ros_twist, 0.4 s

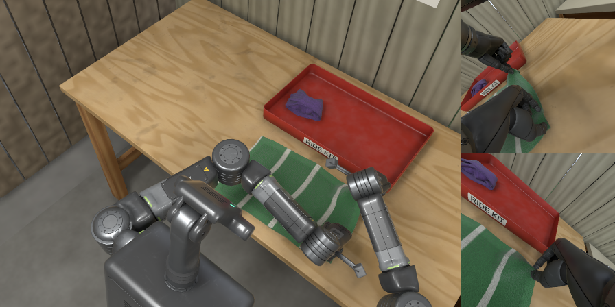R 635 -160 869, 0 0 -100, 100 -2 0, 0, tips 15 38 125, 16 54 126, 6 45 63, -10 43 56, -22 42 51. L 457 -188 817, 0 0 -100, -100 1 0, 13, tips 14 -27 125, 15 -66 126, 7 -44 74, -10 -40 66, -21 -39 59. Base. Camera -126 -295 1968, 46 38 -80, 64 -77 0

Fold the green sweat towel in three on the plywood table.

right_twist: {linear: {x: 0.000, y: 0.000, z: 0.000}, angular: {x: 0.00, y: 0.00, z: 0.00}}
right_gripper: {position: 0.000}
right_thumb: {thumb_x: 0.000, thumb_y: 0.000, thumb_z: 0.000}
right_index: {index_x: 0.000, index_y: 0.000, index_z: 0.000}
right_middle: {middle_x: 0.000, middle_y: 0.000, middle_z: 0.000}
right_ring: {ring_x: 0.000, ring_y: 0.000, ring_z: 0.000}
right_little: {little_x: 0.000, little_y: 0.000, little_z: 0.000}
left_twist: {linear: {x: 0.015, y: 0.001, z: 0.000}, angular: {x: 0.00, y: 0.00, z: 0.00}}
left_gripper: {position: 0.000}
left_thumb: {thumb_x: 0.002, thumb_y: -0.014, thumb_z: -0.002}
left_index: {index_x: 0.003, index_y: 0.016, index_z: -0.002}
left_middle: {middle_x: 0.000, middle_y: 0.000, middle_z: 0.000}
left_ring: {ring_x: 0.000, ring_y: 0.000, ring_z: 0.000}
left_little: {little_x: 0.000, little_y: 0.000, little_z: 0.000}
cmd_vel: {linear: {x: 0.000, y: 0.000}, angular: {z: 0.000}}
